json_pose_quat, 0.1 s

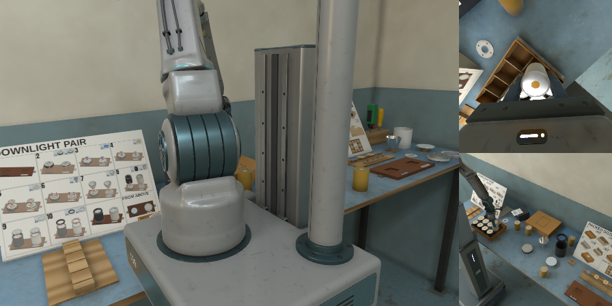R -148 -299 131, -6 -7 -100, -71 70 0, 54. Base. Camera 288 453 469, -51 -81 -27, -84 54 -3
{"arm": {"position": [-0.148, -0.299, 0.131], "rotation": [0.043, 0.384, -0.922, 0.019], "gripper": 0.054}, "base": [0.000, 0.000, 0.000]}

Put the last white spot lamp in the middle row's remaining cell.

{"arm": {"position": [-0.148, -0.298, 0.110], "rotation": [0.043, 0.384, -0.922, 0.021], "gripper": 0.044}}
